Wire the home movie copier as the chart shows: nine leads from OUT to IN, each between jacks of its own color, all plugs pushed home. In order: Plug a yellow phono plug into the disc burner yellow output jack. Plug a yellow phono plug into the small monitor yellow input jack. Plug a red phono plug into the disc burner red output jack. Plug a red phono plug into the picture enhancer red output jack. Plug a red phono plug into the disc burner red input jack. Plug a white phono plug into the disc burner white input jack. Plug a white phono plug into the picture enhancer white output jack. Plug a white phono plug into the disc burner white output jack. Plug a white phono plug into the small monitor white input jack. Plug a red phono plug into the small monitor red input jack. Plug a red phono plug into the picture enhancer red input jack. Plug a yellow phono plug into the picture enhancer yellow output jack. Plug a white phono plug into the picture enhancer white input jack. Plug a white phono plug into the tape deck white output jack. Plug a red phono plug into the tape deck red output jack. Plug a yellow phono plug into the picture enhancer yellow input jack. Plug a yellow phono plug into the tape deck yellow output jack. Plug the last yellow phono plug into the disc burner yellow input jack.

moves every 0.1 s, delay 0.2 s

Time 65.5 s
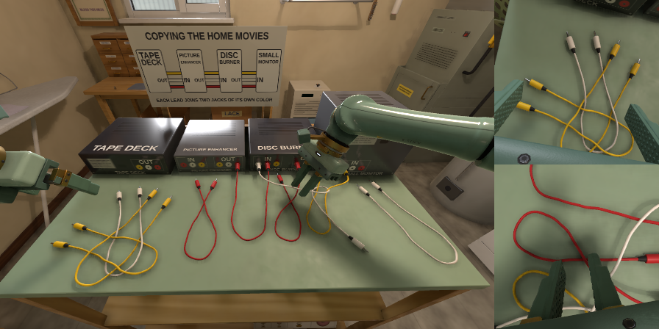C541 R537596332461589475446500584026e607538292 L409571316500590544600500499110e363536238 E500541

R516499484500470499500
R516500483500469499500
R517500484500469499500
R517500485500470499500
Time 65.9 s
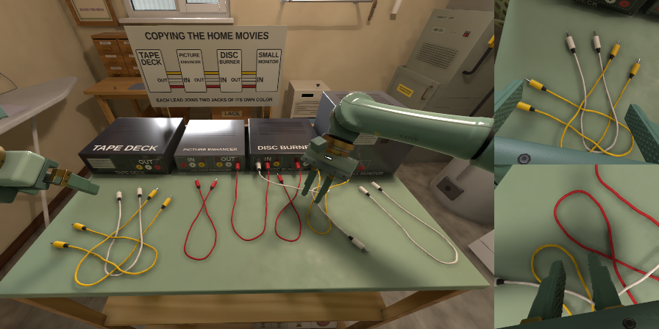C541 R543595326474589463418499557026e606539293 L409571316500590544600500499110e363536238 E500541

R517500485500470499500
R517500485500470499500
R517499486500470500500
R517499486499470500500e501495499
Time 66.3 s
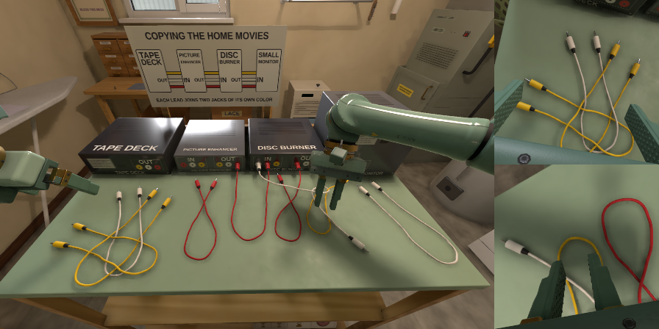C541 R551596319495590456401500511026e605539293 L409571316500590544600500499110e363536238 E500541

R516499486500470499500
R516499487500470499500
R517500487500470499500
R518501487500470500500
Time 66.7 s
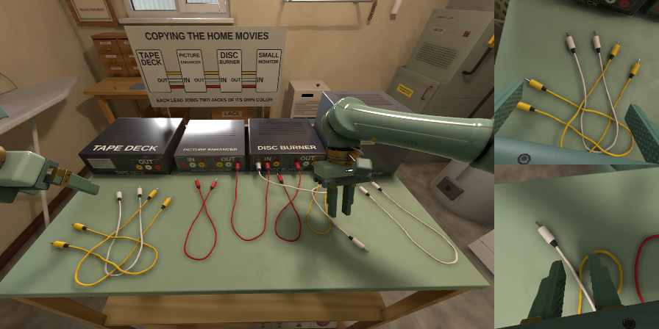C541 R558596313514590458405500468026e606538292 L409571316501590544600500499110e363536238 E500541

R517504487500473500500
R515506488500477499500
R512506491500483499500e506500495
R508505494499489500500e504497497
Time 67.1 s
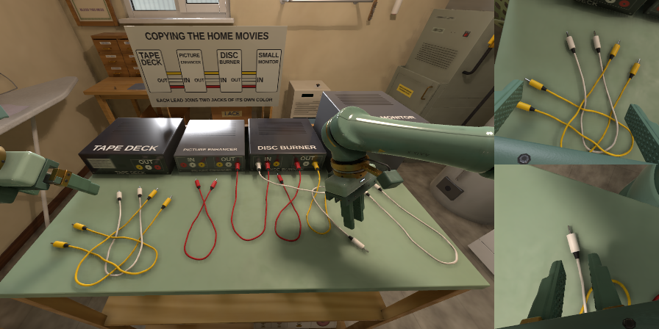C541 R564598308529590466424500435026e610539289 L409571316501590544600500499110e363536238 E500541

R504503496
R501501498500499500500
R500500500
hold
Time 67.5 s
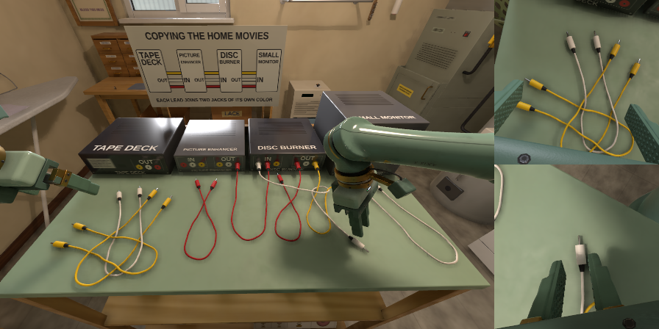C541 R566599307531590468428500430026e611539288 L409571316501590544600500499110e363536238 E500541

hold
hold
R501507497500503500496
R502515494500507500500
R503521493500508500500
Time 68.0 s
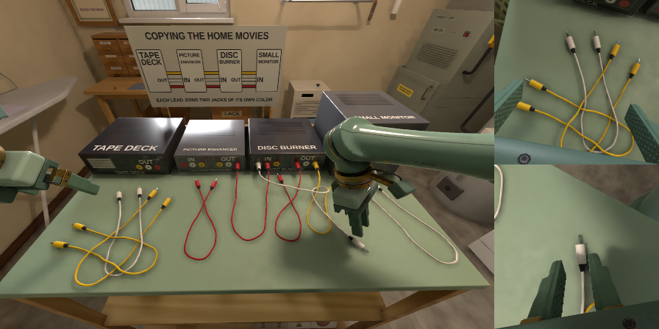C541 R566601307530590467426500433022e611540288 L409571316501590544600500499110e363536238 E500541

R503523494500507500500
R502519497
R501512499
R500505500
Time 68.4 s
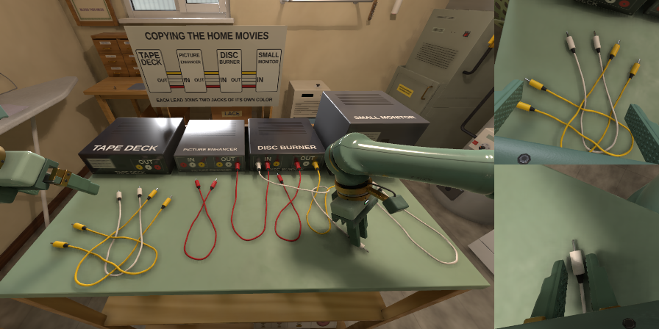C541 R567609305527589464421500439022e613545287 L409571316500590544600500499110e363536238 E500541

R500502499500500500478
hold
hold
hold
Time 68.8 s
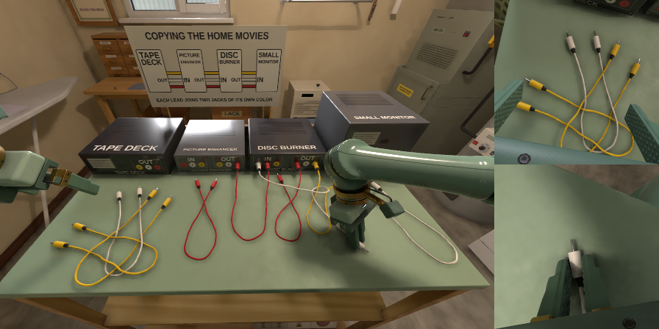C541 R567610305527589464421500439012e613547287 L409571316500590544600500499110e363536238 E500541

R500498500
R500494500
R500488500
R498477500501502500500
R494469501500505500500
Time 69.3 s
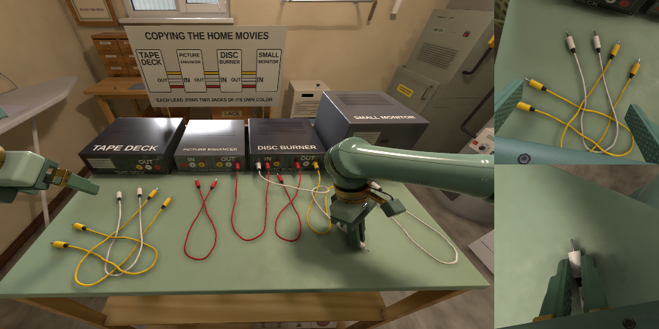C541 R567607305527589464421500439012e613545287 L409571316500590544600500499110e363536238 E500541

R487467502500511500500
R479472502499517500500
R472481501500523500500
R467492499500526500500
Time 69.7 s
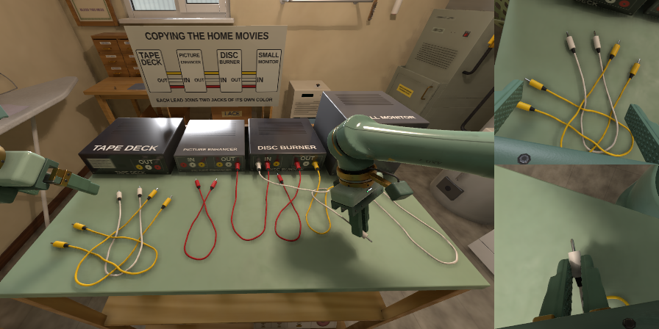C541 R560594306520589460411500455012e611536289 L409571316500590544600500499110e363536238 E500541

R464497497500528501500
R463499497500529501500
R463500498500530501500
R464500499501530501500
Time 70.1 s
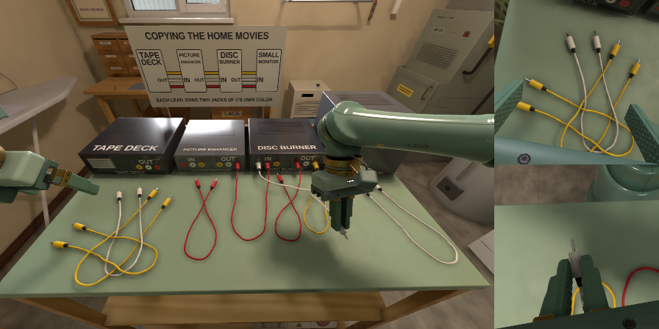C541 R547593305505589455401501489012e606534292 L409571316500590544600500499110e363536238 E500541

R465500501501530501500
R468500503500529501500
R469500505500529501500
R469500506501530501500
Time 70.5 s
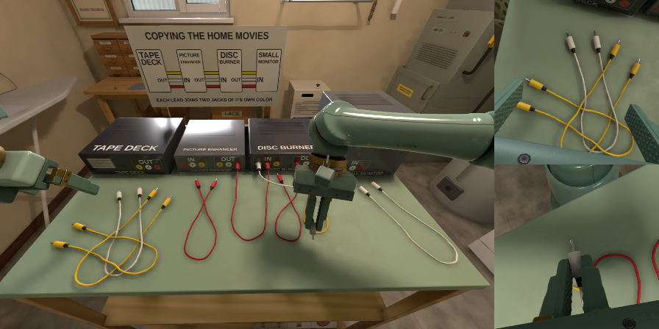C541 R533593305487589457405501531012e603534294 L409571316500590544600500499110e363536238 E500541

R470500507501530500500
R471500508501529501500e496497502
R472499510501530501500e495494502
R474499512501529501500e495494502
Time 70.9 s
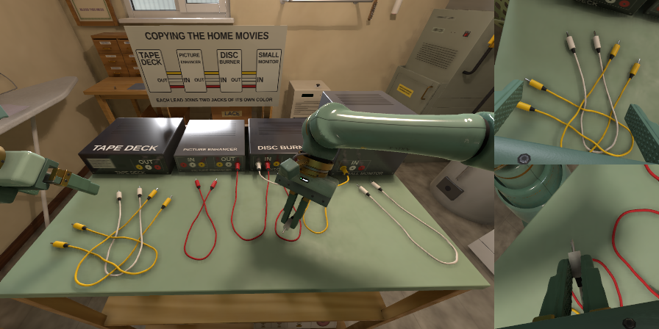C541 R520593309470590467427501568012e601534295 L409571316500590544600500499110e363536238 E500541

R475500513501529500500
R477500515501530501500
R478499516501530501500
R479499516501530501500
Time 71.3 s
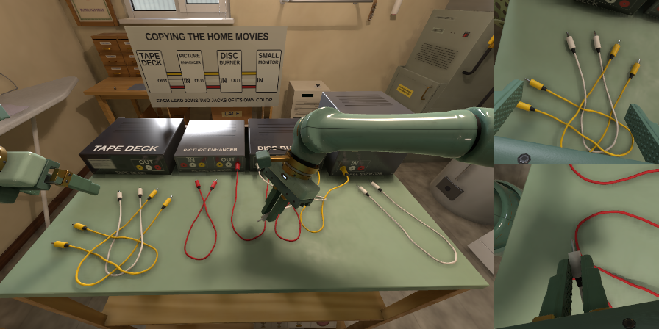C541 R509594315458590485467500594012e598532297 L409572316500590544600500499110e363536238 E500541

R479499517501529500500
R480499518501529500500e483481505
R483499520501529501500
R485499521501529501500
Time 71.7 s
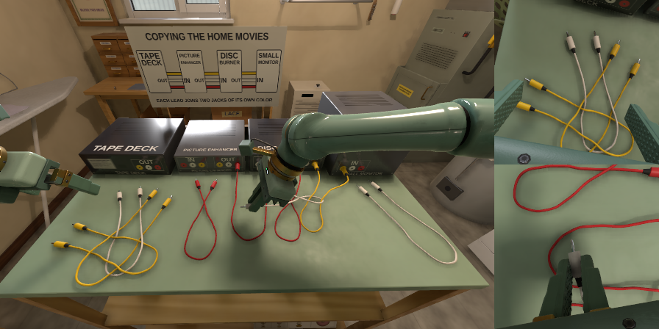C541 R501593321456590501503500600012e592526299 L409571316500590544600500499110e363536238 E500541

R486498523501530500500
R486498523501530500500
R487499523501529501500
R489499524501529501500
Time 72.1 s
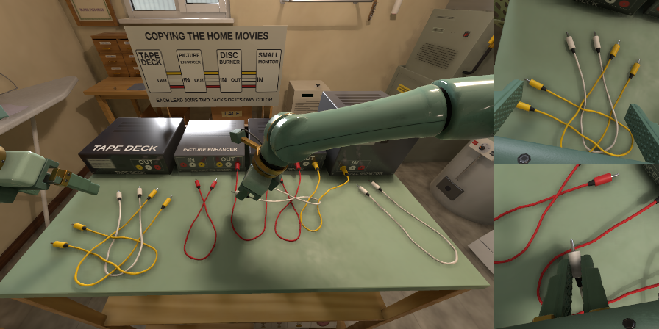C541 R494593332462590522549500587012e582519301 L409571316500590544600500499110e363536238 E500541

R491499525500529500500e467485502
R492498527500529500500
R493499528501530500500
R494500528501529500500
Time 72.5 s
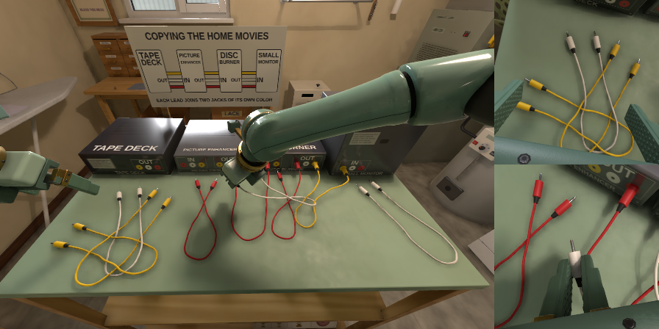C541 R491593342472590533577501563012e569514302 L409571316500590544600500499110e363536238 E500541

R495500527500528500500
R495501526500528500500
R494506521501524500500
R494511515501519500500
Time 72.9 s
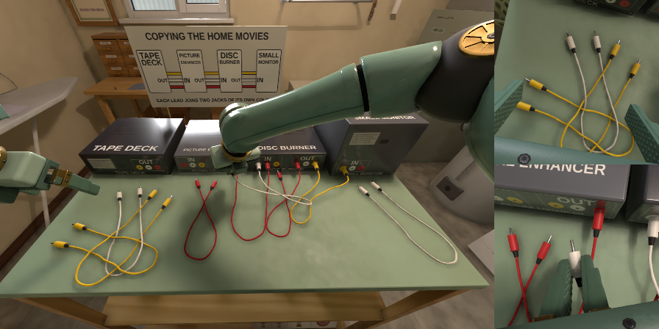C541 R489594353488590542596500526012e554514302 L409571316500590544600500499110e363536238 E500541

R494516510500513500500e482521503
R495518506500509500500e488525505
R496516503500506500500e494522504
R497511502501504500500e495514502
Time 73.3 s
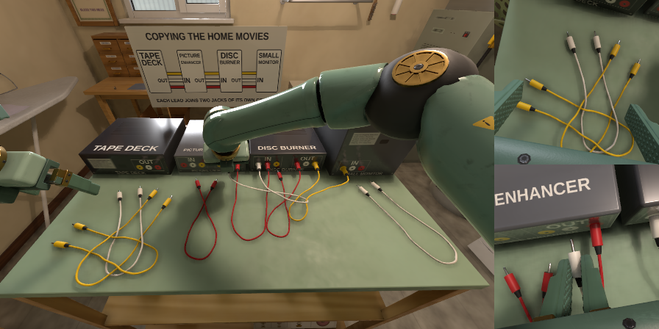C541 R486601359498590544600500504012e546521303 L409571316500590544600500499110e363536238 E500541

Re498507501
hold
R500499499
hold
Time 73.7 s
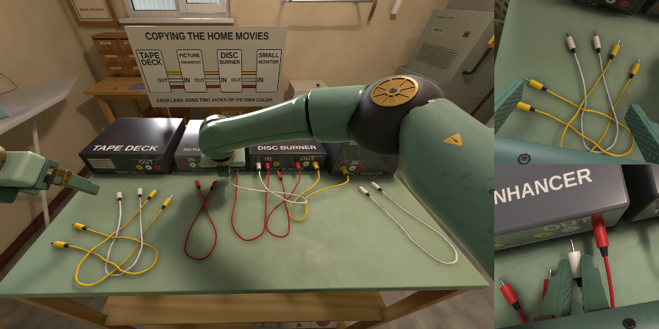C541 R485603359499590544600500502012e545526303 L409571316501590544600500499110e363536238 E500541

hold
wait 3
R501500501
R501501503500501500500
R501502504
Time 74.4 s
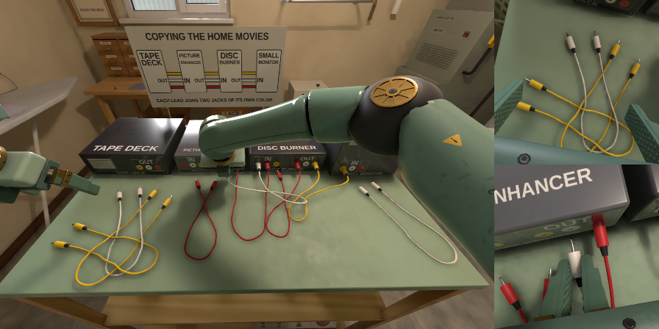C541 R485603359499590544600500502012e545526303 L409571316501590544600500499110e363536238 E500541

R500501504
R500500505
R500499505
R501499505
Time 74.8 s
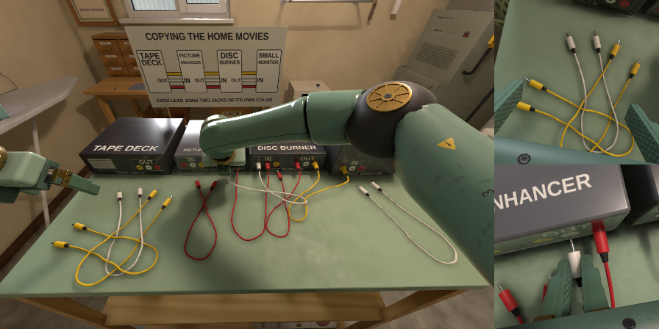C541 R485604362500590544600500501012e544527303 L409571316500590544600500499110e363536238 E500541

R500500505
R500500505
R500500506501501500500
R501500508
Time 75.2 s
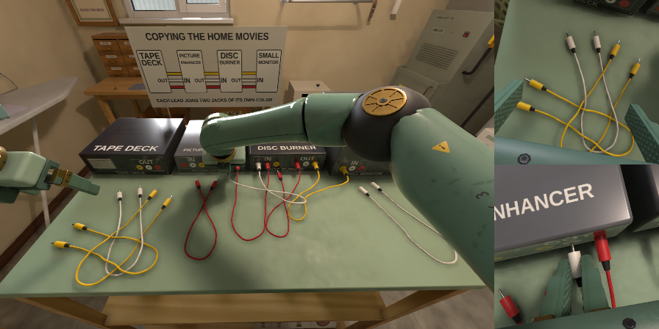C541 R485604364500590544600500501012e543529304 L409571316500590544600500499110e363536238 E500541

R501500508502500500500
R501500508
R501500510
R501500510
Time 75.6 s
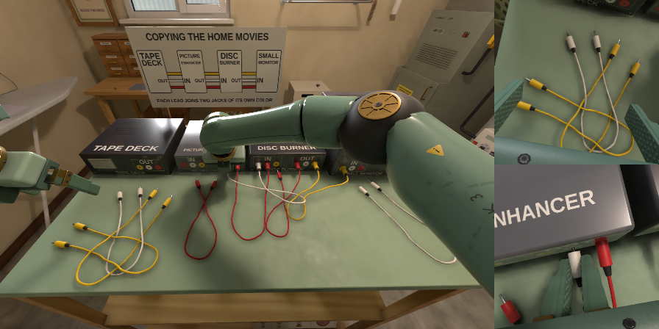C541 R485604365500590544600500501012e543530304 L409571316500590544600500499110e362536238 E500541

hold
R501500506
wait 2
R501500503
R501500500502500500510
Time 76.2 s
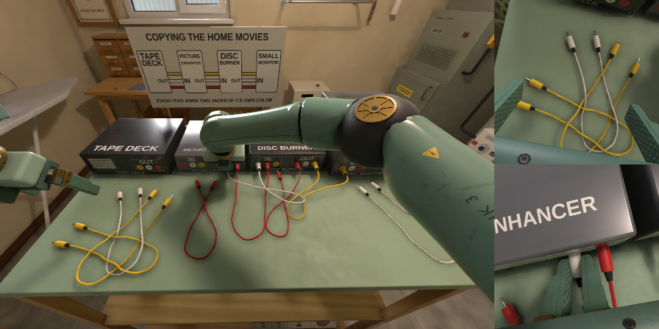C541 R485604366500590544600500501012e542531304 L409571316500590544600500499110e363536238 E500541

R501500500502500500508
hold
hold
R500498499
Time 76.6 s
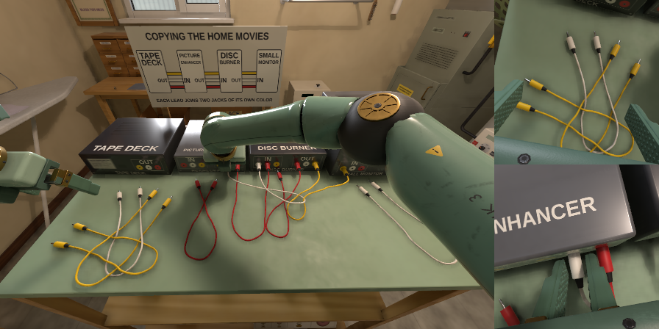C541 R485604366500589546600500501020e543530304 L409571316501590544600500499110e363536238 E500541

R501494499
R504488498
R514483496500499500500
R525481494500498500500
